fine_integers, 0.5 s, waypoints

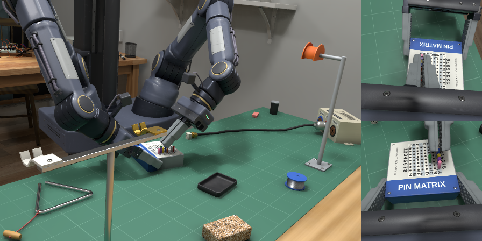R 459 -157 25, 11 81 -57, 99 -14 0, 100. L 491 -123 67, -10 -70 -71, -99 13 0, 3. Camera 1162 -659 410, -72 62 -32, 62 78 10
45942,-15748,2498,-17692,-15405,-9259,9976,49132,-12271,6659,16275,-18591,6645,283

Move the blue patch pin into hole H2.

45932,-15722,2317,-17730,-15418,-9245,8973,48522,-11953,8321,16246,-18572,6692,0
